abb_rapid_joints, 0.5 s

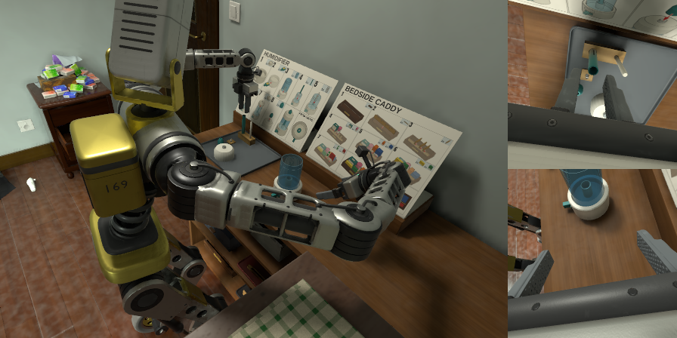R joints 85 46 -95 73 -44 71 95, 507 -165 147, -12 72 -69, 99 16 0, 110. L joints 89 58 -89 75 90 -90 25, 506 399 150, 0 0 -100, 15 -99 0, 30. Torso joints 386. Base. Camera -99 -660 759, 43 67 -60, 87 -50 6
T_ROB_R: MoveAbsJ [84.6,46.4,-94.6,72.8,-43.9,71.2,95.2], vmax, fine, tool0;
T_ROB_R: g_MoveTo 109.5;
T_ROB_L: MoveAbsJ [89.1,58.1,-88.9,75.1,89.5,-90.0,25.4], vmax, fine, tool0;
T_ROB_L: g_MoveTo 30.2;
Set_torso [386.2];
Set_base [0.0,0.0,0.0];

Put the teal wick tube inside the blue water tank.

T_ROB_L: MoveAbsJ [86.5,57.8,-89.1,75.0,88.7,-87.2,25.1], vmax, fine, tool0;
